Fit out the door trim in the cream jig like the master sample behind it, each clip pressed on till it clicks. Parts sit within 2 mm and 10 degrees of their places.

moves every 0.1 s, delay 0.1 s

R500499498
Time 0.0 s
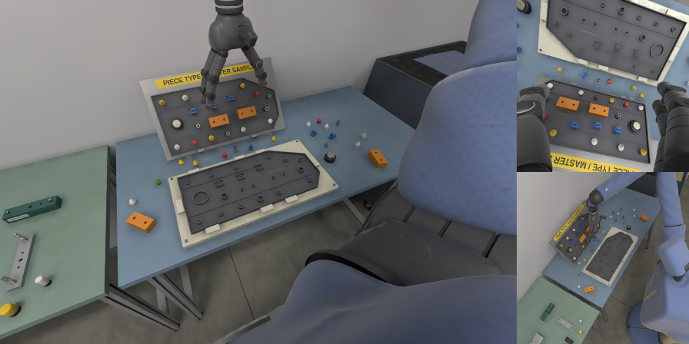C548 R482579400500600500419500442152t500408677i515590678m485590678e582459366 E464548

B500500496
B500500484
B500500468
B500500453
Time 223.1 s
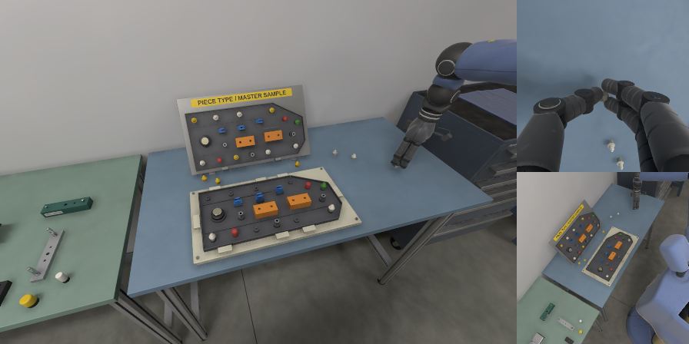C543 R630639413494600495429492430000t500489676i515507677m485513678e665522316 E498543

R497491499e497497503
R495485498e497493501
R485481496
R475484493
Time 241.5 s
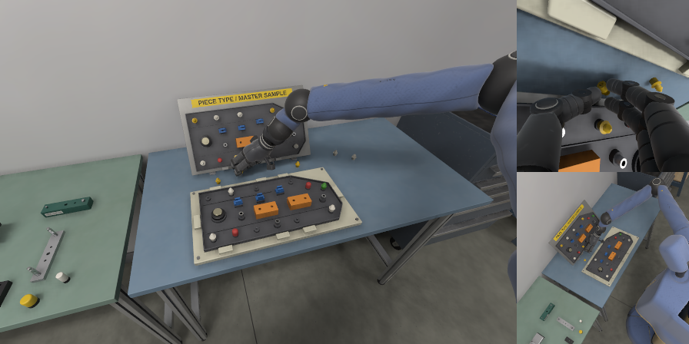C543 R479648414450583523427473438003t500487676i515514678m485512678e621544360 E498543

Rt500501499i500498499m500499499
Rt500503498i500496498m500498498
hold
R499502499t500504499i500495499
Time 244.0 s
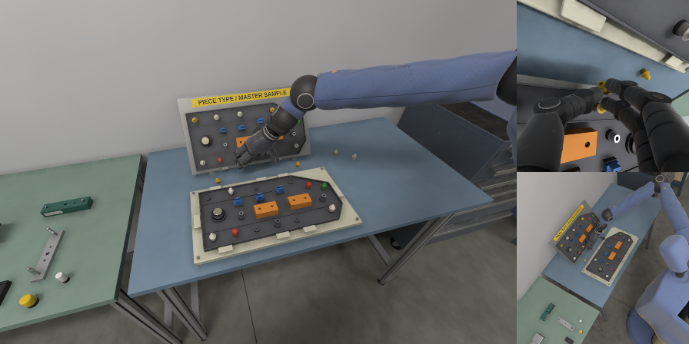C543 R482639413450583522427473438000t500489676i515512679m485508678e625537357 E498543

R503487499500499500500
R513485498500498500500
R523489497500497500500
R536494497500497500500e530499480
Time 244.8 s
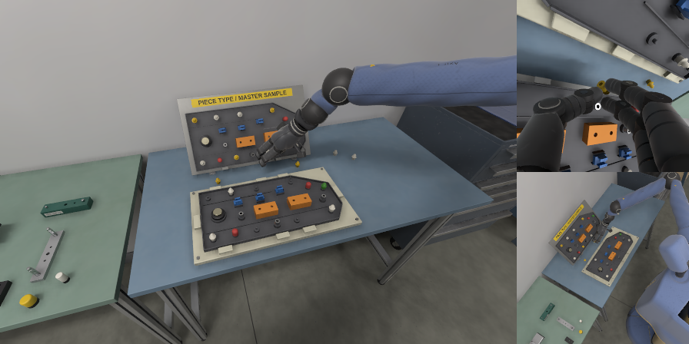C543 R505634412449584520430473433000t500489676i515512679m485508678e641535346 E498543

R554499496500497500500e537505466
R554499496500497500500e535503465
R555499496499497499500e532504466
R556499496499497499500e531504465
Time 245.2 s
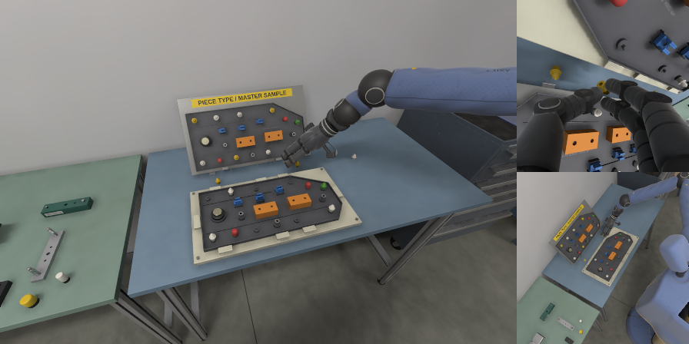C543 R528634410448583518433473431000t500489676i515512679m485508678e656536331 E498543

R555498496500497500500e528503465
R555499496500497500500
R555499496
R555499497500497499500
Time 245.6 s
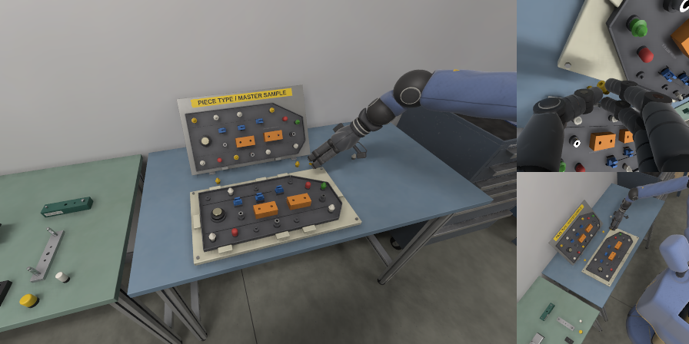C543 R554634409447583516436473428000t500489676i515512679m485508678e670539313 E498543

R553498497500497499500e516502473
R551499497500497499500i500495498m500499499e516501474
R548499496500498500500t500503499m500498499e512502477
R542500497500498500500t500504499i500494498
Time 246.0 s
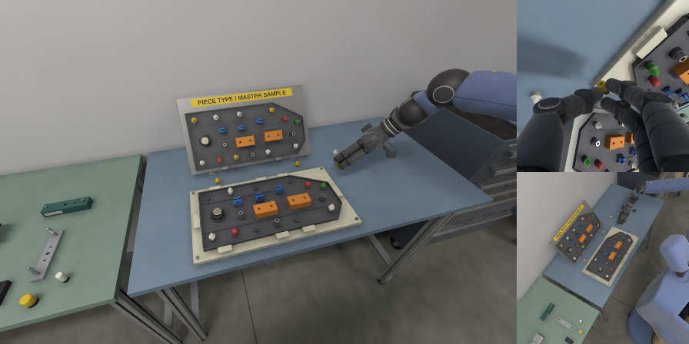C543 R576635408446583514439473426000t500489676i515512679m485507677e677540301 E498543

R534504497500497499500i500495498
R523513498499497499500i500494498
R514522499499497499500t500502499i500495498
R505524499m500501500
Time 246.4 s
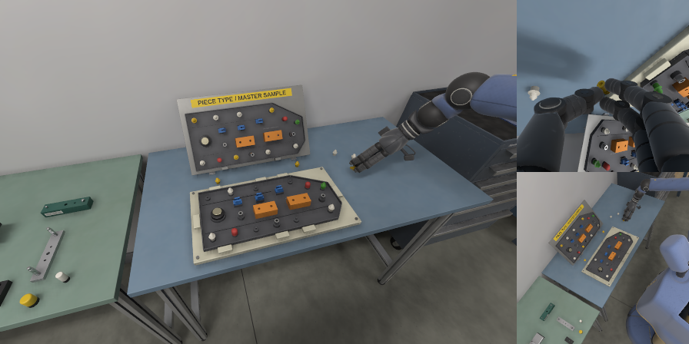C543 R587640407446583511442472423000t500489676i515512679m485506677e679542298 E498543

R501520500501498499500
R499513499501498500500
R499507499
R499504499
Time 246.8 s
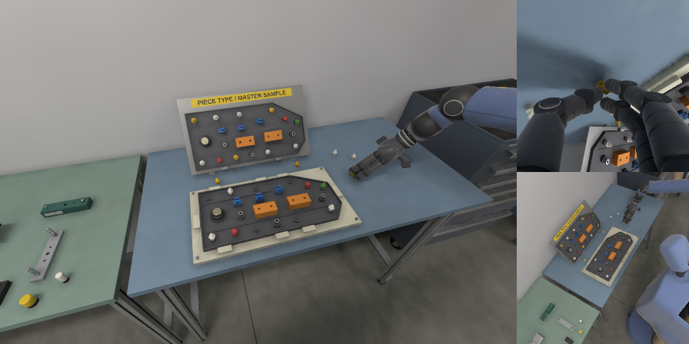C543 R588647407446583510444473422000t500489676i515512679m485507677e678544299 E498543

R499502499t500502499i500497499
Rt500501500i500499500
Rt500499500i500501500m500501500
Rt500498500i500502500m500502500
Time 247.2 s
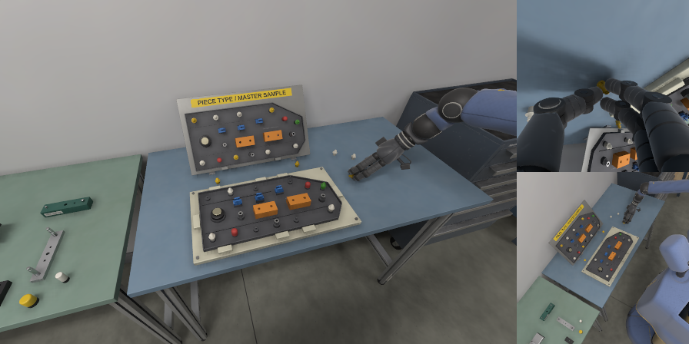C543 R588648407446583510444473422000t500488677i515513679m485507677e678544300 E498543

R499497499t500496500i500503500m500504500
Rt500495500i500504500m500505500
R499496499t500491500i500507500m500511501
R499495499500499500500i500506499m500510501
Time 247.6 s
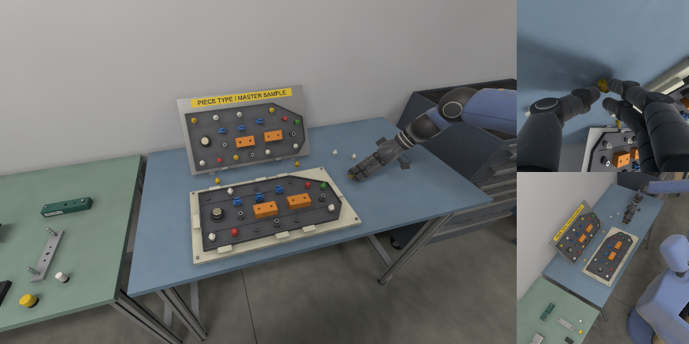C543 R588647407446583510444473422010t500482677i515517679m485513677e678544299 E498543

R499493499
R499489499m500504501e500495500
R499485499
R499482499
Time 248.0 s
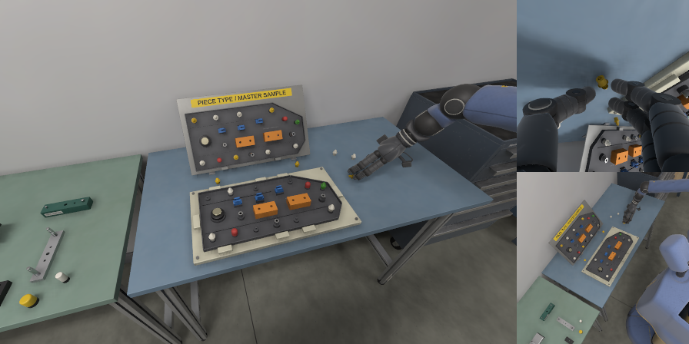C543 R588644407445583510445473421020t500478677i515521678m485520678e678543299 E498543

R499482498
R499483499
R499486499
R499491499
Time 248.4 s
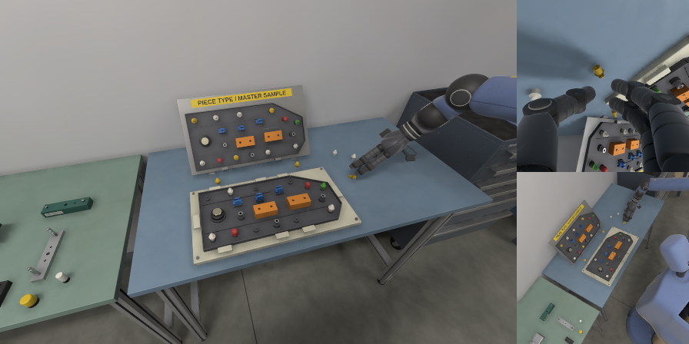C543 R588637407446583510444473421021t500478677i515521678m485521678e679541298 E498543

R499496499
hold
hold
R499498499498504499500t500503500i500497500m500497500
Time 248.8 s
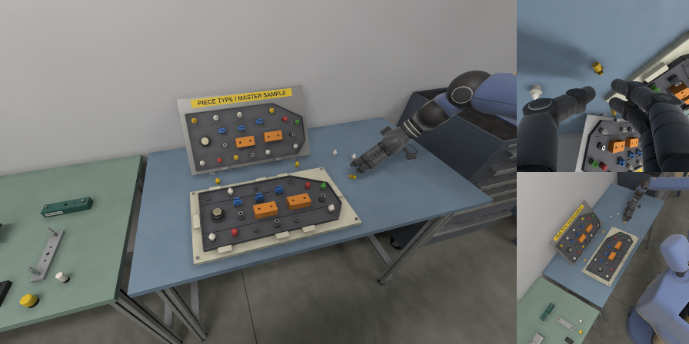C543 R588637407446583510444473421021t500478677i515521678m485521678e679541298 E498543

R498497499495508498500t500503499i500498499m500498499
R498497499493511497500t500503500i500497500m500498500
R498496499491514497500t500502500i500499500m500498500
R498495499490516497500t500504498i500497499m500496499e496495507
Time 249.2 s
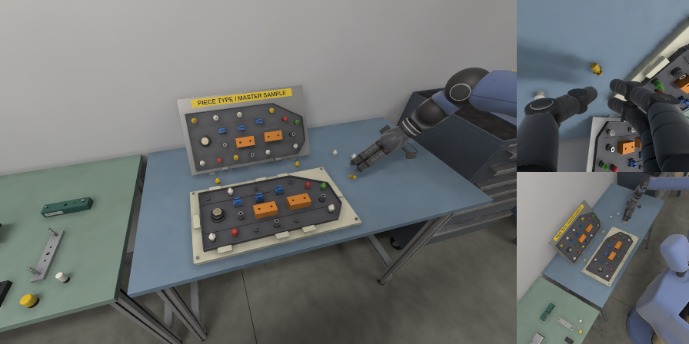C543 R588636407450586510433468433015t500481676i515519678m485518678e678540299 E498543

R497494499491516497500t500501500i500499500m500499500e495492507
R496494498491516496500t500499500e495494508
R495495498491516496500t500498501e495497509
R494496498491516497500e495496509
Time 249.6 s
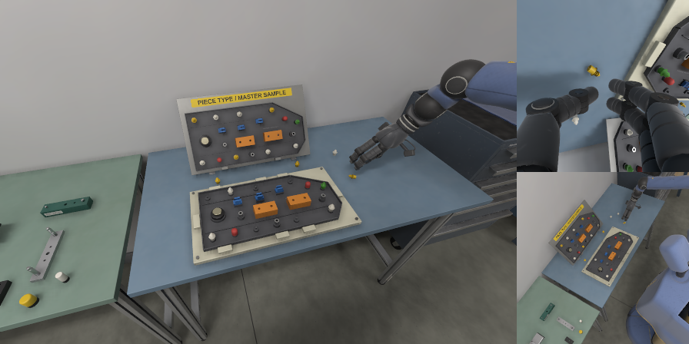C543 R587634407456589509418464456013t500481676i515518678m485517678e676537302 E498543

R494498498492516497500m500501500e494498510
R493498498492517496500e494497510
R493498498492517496500
R493498498493517496500
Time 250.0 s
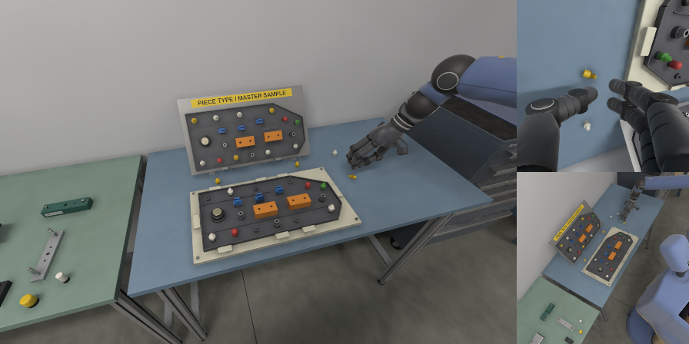C543 R585634406463592509408465482014t500481676i515518678m485518678e674535306 E498543

R494499498493517496500
R494501497493517497500
R494501498494517497500
R495502498494517496500
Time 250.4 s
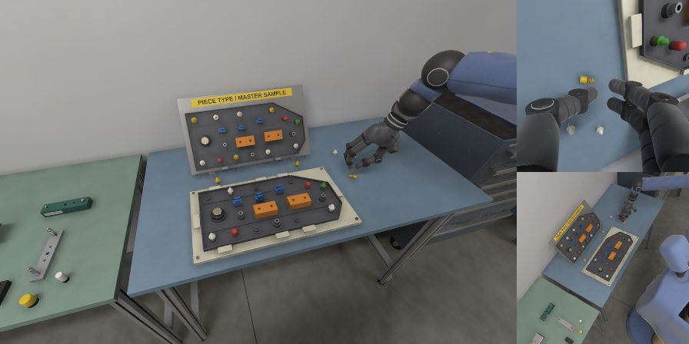C543 R583635406469595508405468505014t500481676i515518678m485518678e672535309 E498543

R495502499494517496500
R497503499494517496500e492498512
R497503499495517496500
R498504499495518496500
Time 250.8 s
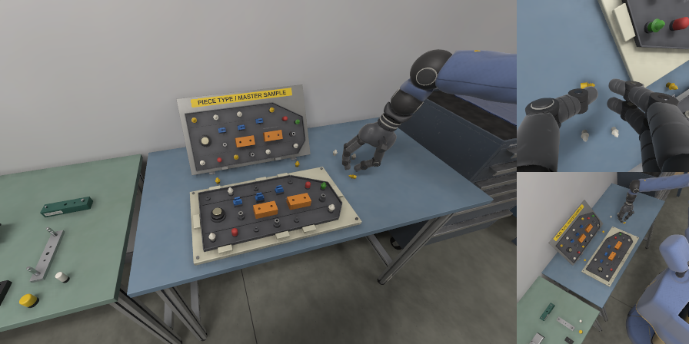C543 R582637406477597507409476534014t500481676i515518678m485518678e668534314 E498543

R499504499496518496500
R499504499496518496500e493499510
R498504499496517496500e493498510
R498503499496517496500e493499510
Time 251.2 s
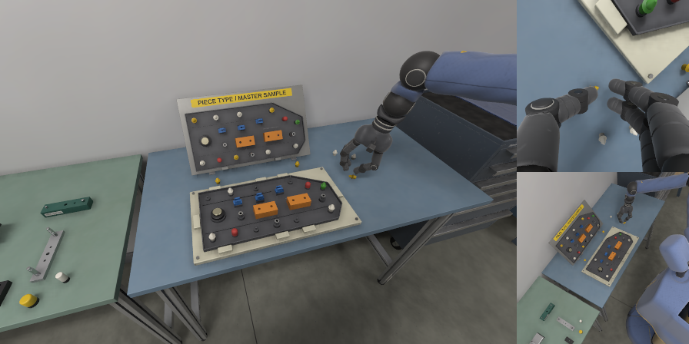C543 R582639406484598506420483558014t500481676i515518678m485518678e665533318 E498543

R498503499497518496500
R498502499497518496500
R498502499497518496500
R499501499498519496500e490496511
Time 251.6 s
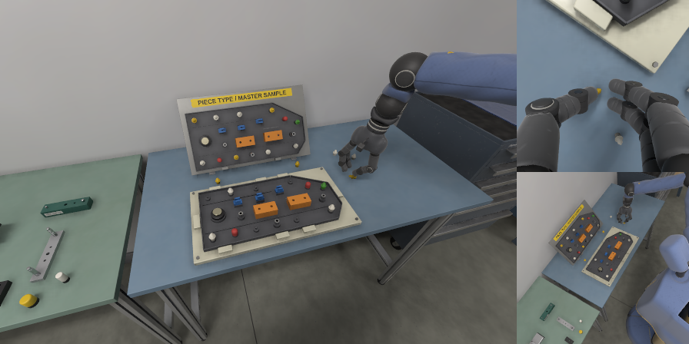C543 R582641406490599505437490577014t500481676i515518678m485518678e662533323 E498543

R499501499498518495500e490489510
R498500499499518495500e488486511
R498500499499517496500
R498499499499514497500
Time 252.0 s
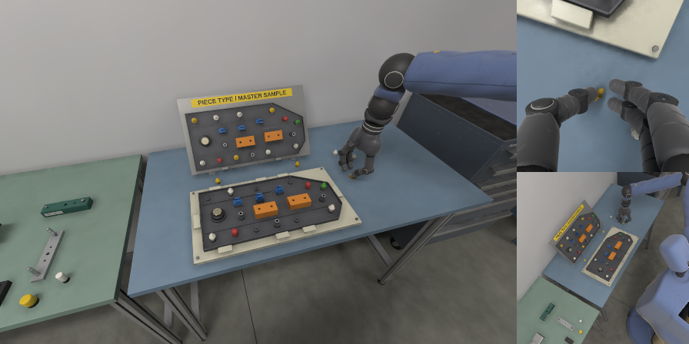C543 R582642406498600505459495591014t500481676i515518678m485518678e658529327 E498543

R499499499499510498500e494498506
R499499499500505498500
R499498499500502499500
hold
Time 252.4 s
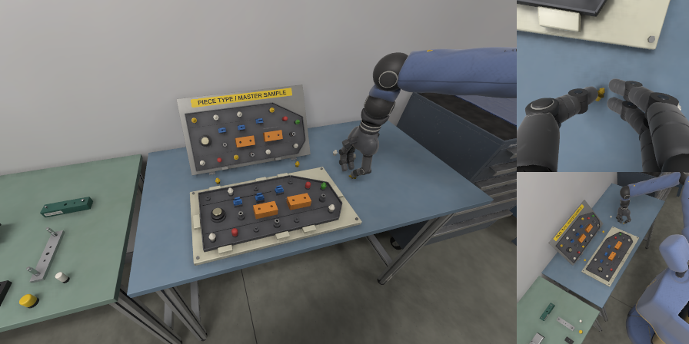C543 R582642406501600504468496595014t500481676i515518678m485518678e657527328 E498543

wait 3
R499498499
hold
hold
R499503499500499500500
R499509500500498500500
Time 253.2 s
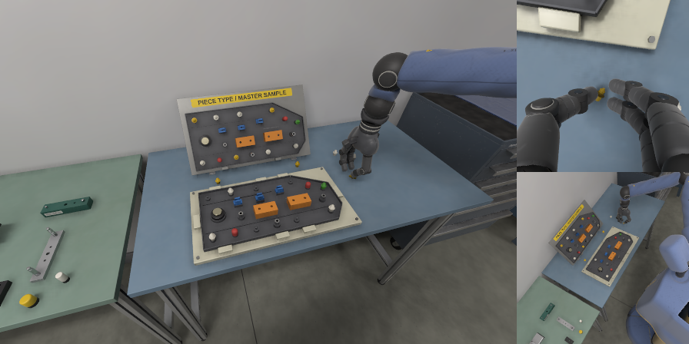C543 R582642406500600504467496594014t500481676i515518678m485518678e656527328 E498543

R500514500500498500500
R499513499500498500500
R499509499
R499506498
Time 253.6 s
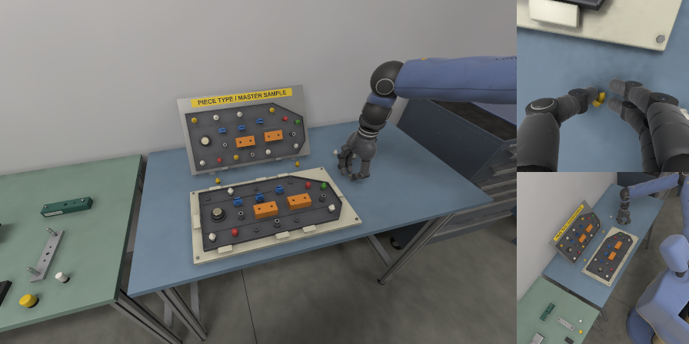C543 R582648406500600504465497594014t500481676i515518678m485518678e656530329 E498543

hold
R499500499
Rt500503501i500497500m500496500
Ri500496500m500495500
R499500499t500504500i500496500
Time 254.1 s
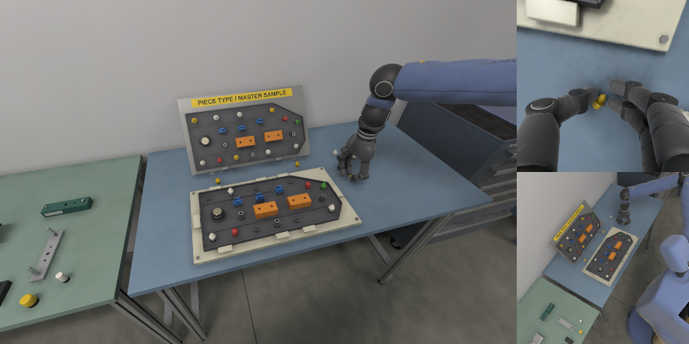C543 R582649406500600504465497594013t500482676i515517678m485517678e656531330 E498543

Rt500505500i500496500m500495500
Rt500505500i500496500m500495500
Rt500504500i500496500m500495500
Rt500499500i500496500m500500499
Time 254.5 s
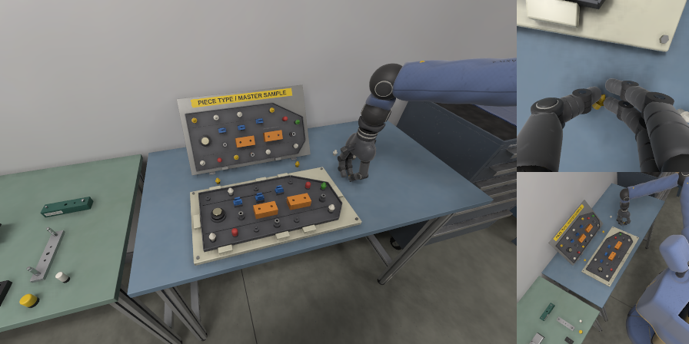C543 R582649406500600504465497594002t500487677i515512678m485512679e656531330 E498543

Ri500496500m500500499
Rt500503499i500499500m500496499
Rt500506498i500499498m500494498
Ri500499499
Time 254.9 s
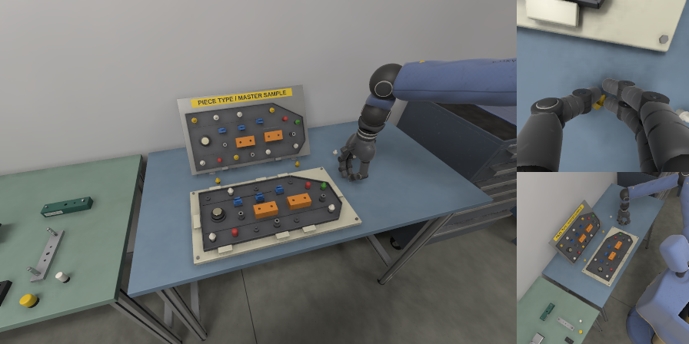C543 R582649406500600504465497594001t500487676i515508678m485512678e656531330 E498543

hold
hold
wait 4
R499498499
R499495499
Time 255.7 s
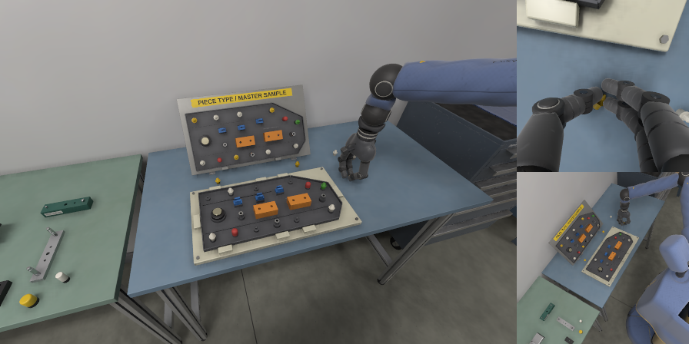C543 R582649406500600504465497594000t500488676i515507677m485511678e656531330 E498543

R499492499
R499489499
R499488498
R499487499e500493498
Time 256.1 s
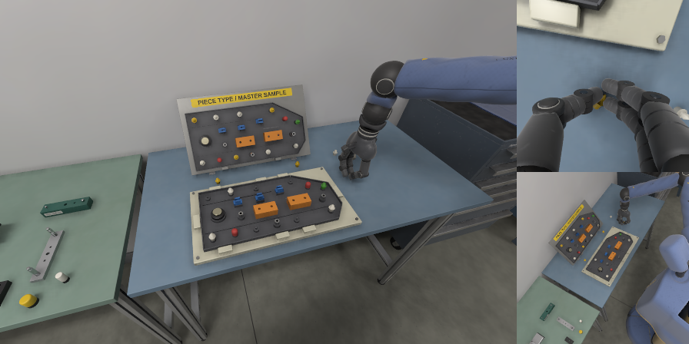C543 R582646406500600504465496594000t500488676i515507677m485511678e657530329 E498543

R498485499e498489499
R498484500e498488499
R499487499e497486499
R499490499e497488499
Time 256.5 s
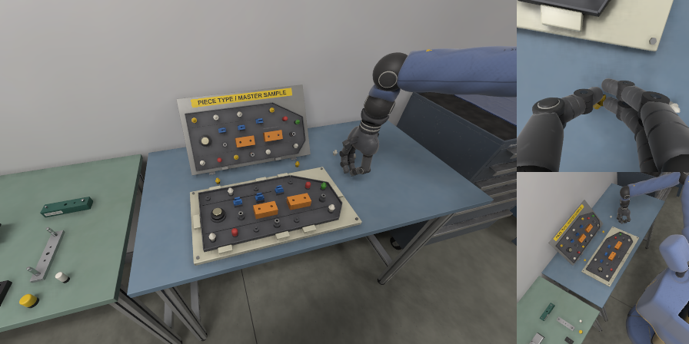C543 R582641406500600504465496594000t500488676i515507677m485511678e656526328 E498543

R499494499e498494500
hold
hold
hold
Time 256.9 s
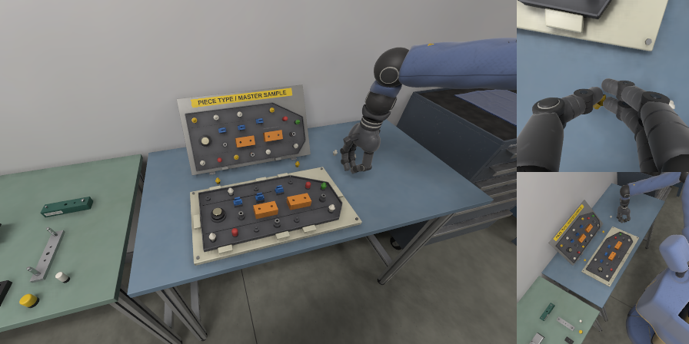C543 R582639406500600504465496594000t500488676i515507677m485511678e655522328 E498543

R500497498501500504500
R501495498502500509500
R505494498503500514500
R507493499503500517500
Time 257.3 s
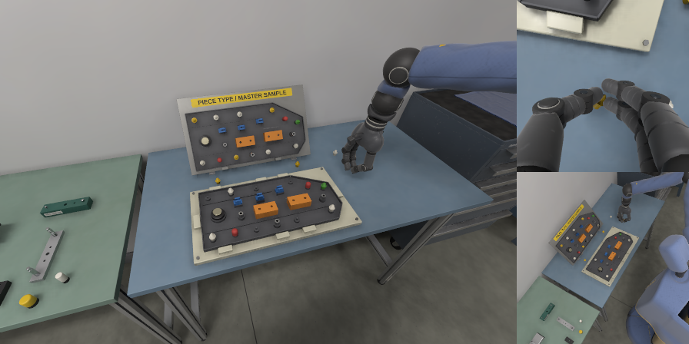C543 R583638406490599506466491593000t500489676i515507677m485510678e662525321 E498543

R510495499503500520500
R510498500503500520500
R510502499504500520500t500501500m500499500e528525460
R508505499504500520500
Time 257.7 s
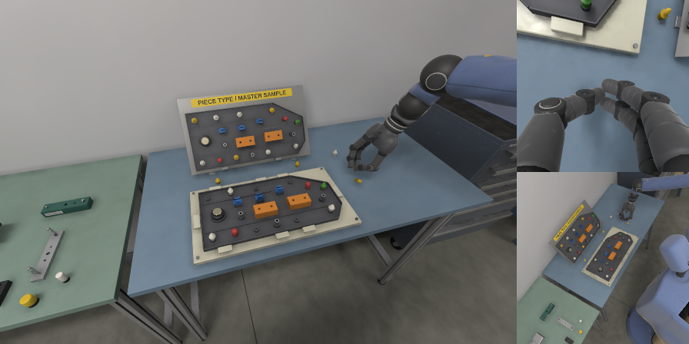C543 R586638406463592510470478593000t500492675i515507677m485507676e674535305 E498543

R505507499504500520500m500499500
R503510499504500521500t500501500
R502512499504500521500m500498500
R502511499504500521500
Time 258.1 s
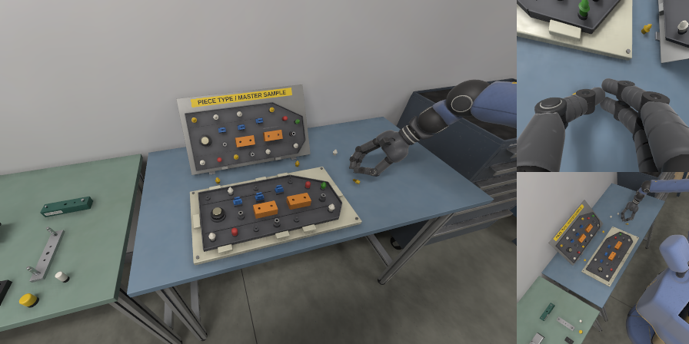C543 R587642406439578514478467592000t500492675i515507677m485507677e681545293 E498543

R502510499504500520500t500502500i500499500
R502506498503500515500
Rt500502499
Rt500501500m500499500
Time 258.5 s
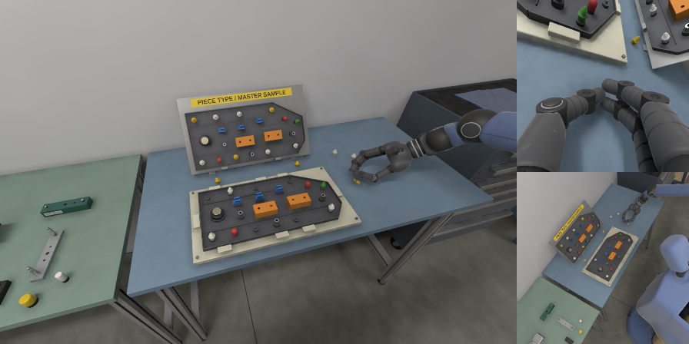C543 R587644406425564516485460590000t500492676i515507677m485506677e683551288 E498543

hold
R499498499499501498500t500499500i500501500m500499500
R499496499496502496500t500497500i500503500m500503500
R498493500494503492500t500493501i500506501m500507501
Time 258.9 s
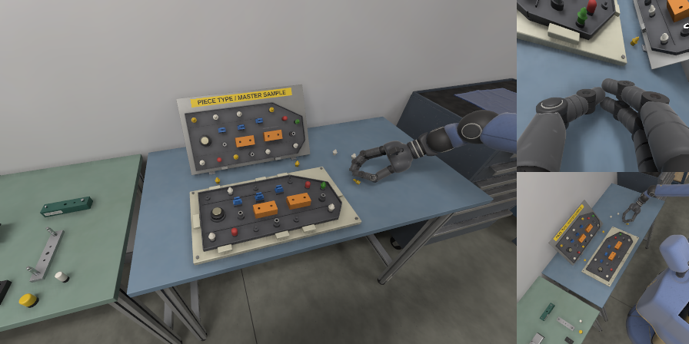C543 R587644406427566516485462591000t500491676i515508677m485507678e683551288 E498543

R497490500491505489500t500492501i500507501m500508501
R497486500490507487500
R497485499489508486500m500503500
R496486498490508485500
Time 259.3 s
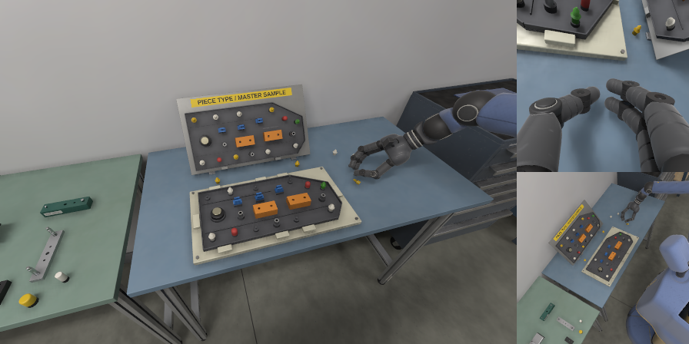C543 R587640406440579512489477597008t500484677i515515678m485514678e681546294 E498543

R495487496491508484500
R494490494491508485500e486479524
R493493492492509485500
R493497491493510484500
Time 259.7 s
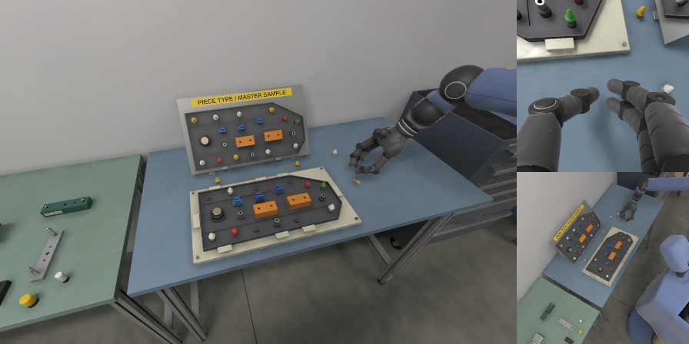C543 R586637404458591508498490599009t500483677i515515678m485515678e676538302 E498543

R493501491493510484500
R494503493494510484500
R494506495495511484500
R495507497496511484500
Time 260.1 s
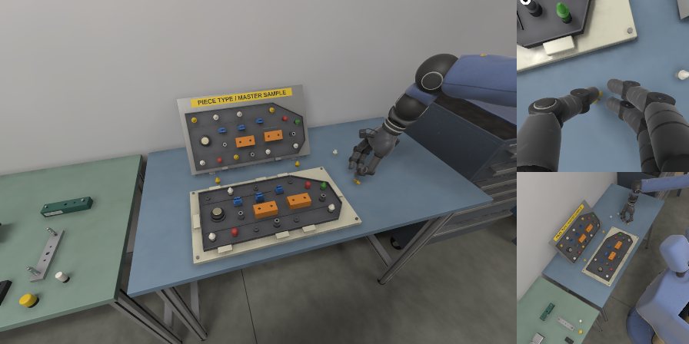C543 R585638402477597506510497599009t500483677i515515678m485515678e671534310 E498543

R496506498497511484500e473485533
R497504499497510485500
R497502499498507489500
R498500499500504493500
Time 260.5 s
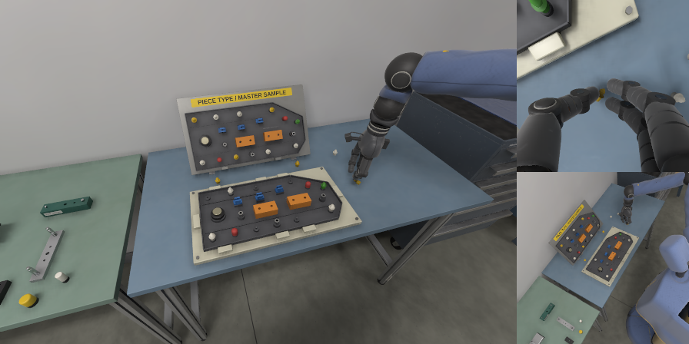C543 R585641401500600503525497597009t500483677i515515678m485515678e660527324 E498543

R500499499500502496500
hold
R499499499
hold
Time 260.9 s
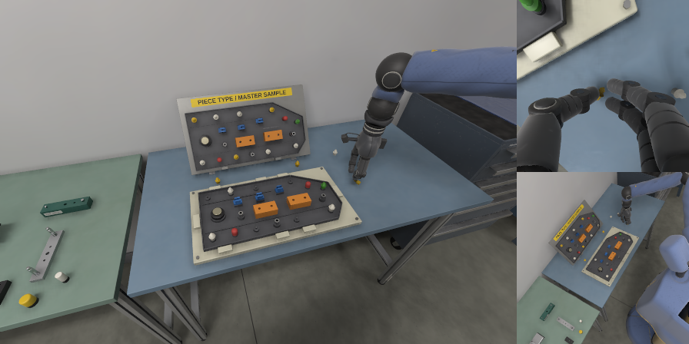C543 R585641401503600503526496596009t500483677i515515678m485515678e658526326 E498543

hold
R498504499
R498510499
R499514499
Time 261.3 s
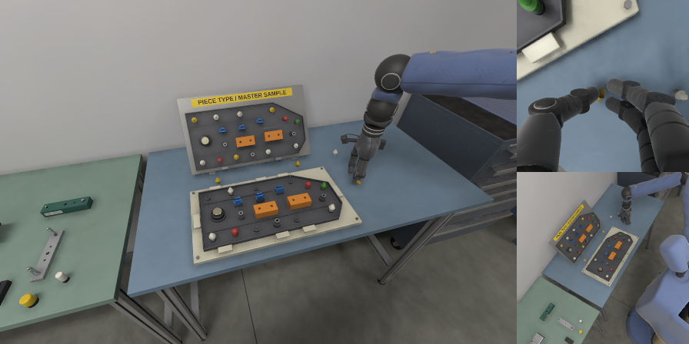C543 R584644401503600503526496596009t500483677i515515678m485515678e658528327 E498543

R499514500
R499511499
R499506499
hold
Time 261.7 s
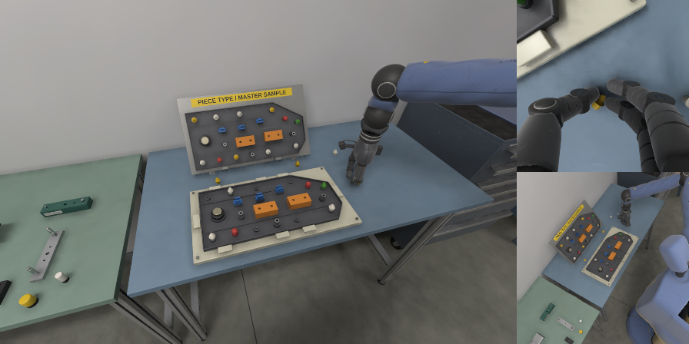C543 R584648401503600503526497596009t500484676i515515678m485515678e657530328 E498543

Rt500504500i500495500m500495500
Rt500504500
Rt500504500i500495500m500494500
Rt500500501i500494500m500499500
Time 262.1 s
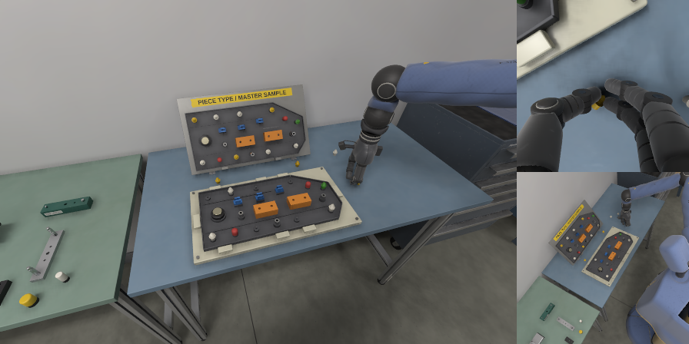C543 R584648401503600503526497596002t500486676i515511678m485512679e658530328 E498543

Rt500502499i500498499m500497498
Rt500504498i500498498m500496497
Rm500496498
Rt500505499i500498500m500495499
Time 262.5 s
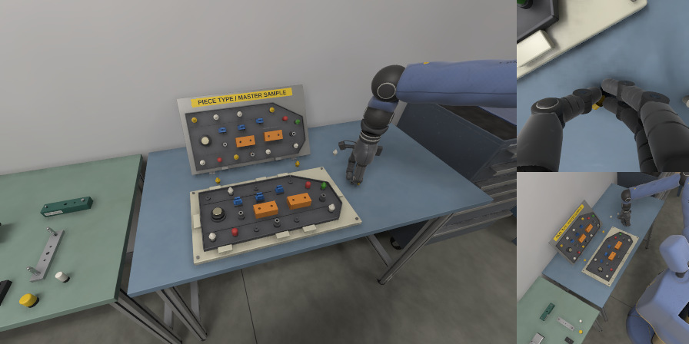C543 R584649401503600503526497596000t500487676i515507677m485511678e658530328 E498543

Ri500499500
Rt500504499
Rm500494498
hold
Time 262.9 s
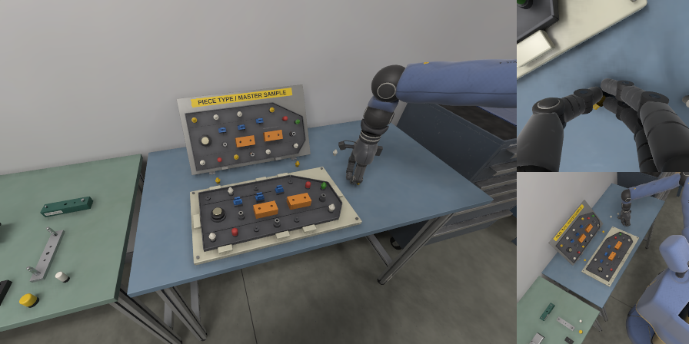C543 R584648401503600503526497596000t500488676i515506677m485511679e658530328 E498543

hold
R499498499
R499496499
R499493499
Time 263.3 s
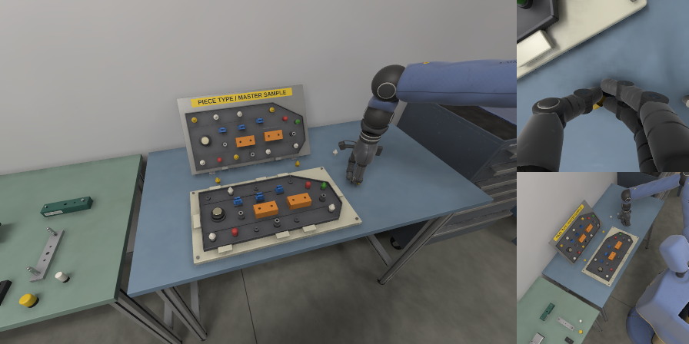C543 R584648401503600503526496596000t500488676i515506677m485511679e658530328 E498543

R499489498e500494498
R499487498
R499486499
R499486499
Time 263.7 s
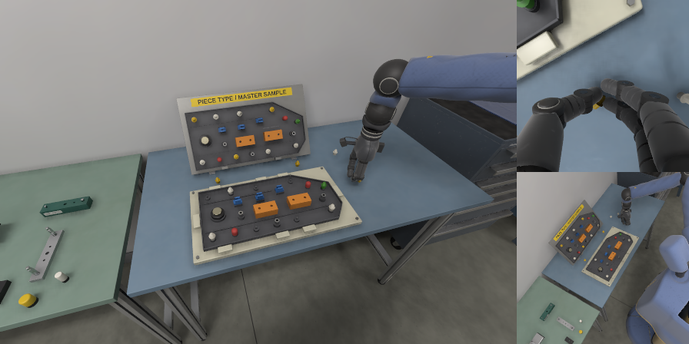C543 R584644401503600503526496596000t500488676i515506677m485511679e658527327 E498543

R499485499
R499487499500499500500e499493499
R499490499e498490499
Re498493500
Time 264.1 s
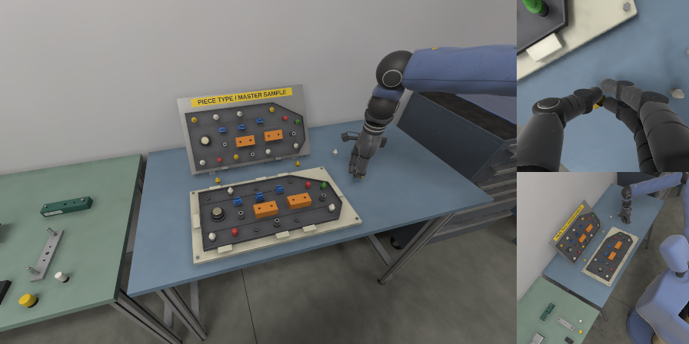C543 R584639401503600503526496597000t500488676i515506677m485511679e657524326 E498543

hold
hold
hold
R499496499503500503500
R500495499506500506500
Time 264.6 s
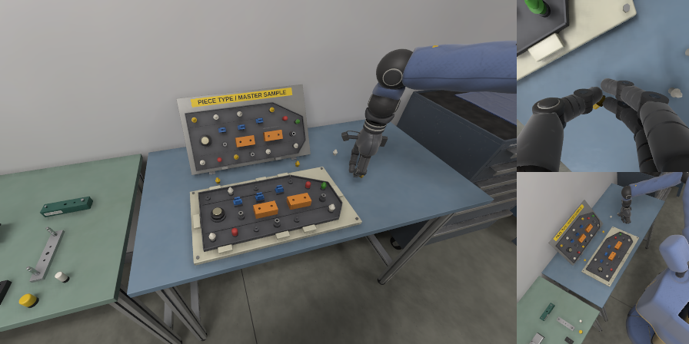C543 R584639401503600503526496597000t500488676i515506677m485511679e658523325 E498543

R502494499510500510500
R503494502513500513500
R503495504514500514500
R504497506514500514500
